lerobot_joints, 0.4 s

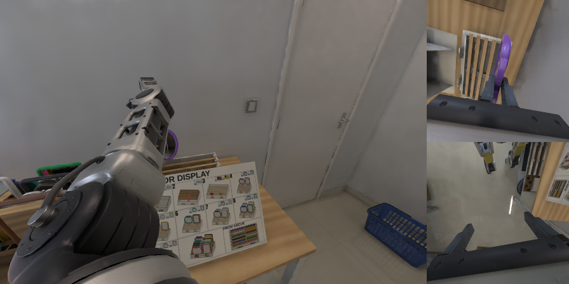R joints 127 37 -90 113 -54 98 -102, 323 -109 404, 0 0 -100, 0 100 0, 110. L joints 119 56 84 25 66 97 80, 236 760 318, -1 0 -100, 31 95 0, 15. Torso joints 476. Base. Head 55 25. Camera 93 76 562, 52 74 -42, 82 -57 0
{"right_j1.pos": 126.8, "right_j2.pos": 36.8, "right_j3.pos": -90.2, "right_j4.pos": 112.6, "right_j5.pos": -54.2, "right_j6.pos": 98.1, "right_j7.pos": -101.6, "right_grip.pos": 100, "left_j1.pos": 118.8, "left_j2.pos": 55.6, "left_j3.pos": 84.1, "left_j4.pos": 24.8, "left_j5.pos": 66.4, "left_j6.pos": 96.9, "left_j7.pos": 79.5, "left_grip.pos": 14, "t1.pos": 476.3, "forward.pos": 0.0, "left.pos": 0.0, "turn_left.pos": 0.0, "pan.pos": 55.1, "tilt.pos": 25.0}

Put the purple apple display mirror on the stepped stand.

{"right_j1.pos": 126.8, "right_j2.pos": 36.8, "right_j3.pos": -90.2, "right_j4.pos": 112.7, "right_j5.pos": -54.2, "right_j6.pos": 98.1, "right_j7.pos": -101.5, "right_grip.pos": 100, "left_j1.pos": 115.2, "left_j2.pos": 56.0, "left_j3.pos": 87.3, "left_j4.pos": 20.1, "left_j5.pos": 68.2, "left_j6.pos": 95.5, "left_j7.pos": 84.0, "left_grip.pos": 0, "t1.pos": 476.4, "forward.pos": 0.2, "left.pos": 0.0, "turn_left.pos": 0.0, "pan.pos": 55.0, "tilt.pos": 25.0}
